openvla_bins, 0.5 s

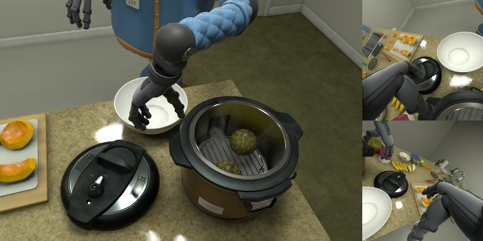R -243 -305 847, -5 65 76, -47 65 -60, 96, tips 17 -13 122, 29 106 124, 6 107 125, -18 107 121. L -44 -13 718, 32 68 66, 93 -9 -35, 74, tips 16 -2 123, 28 -92 125, 6 -92 124, -17 -92 121. Camera 824, 5 -65 -76

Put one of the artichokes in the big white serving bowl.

128 128 128 128 128 128 255 128 128 128 128 128 128 128 128 128 128 128 128 168 127 121 129 66 88 210 128 129 128 128 126 128 128 126 128 128 126 128
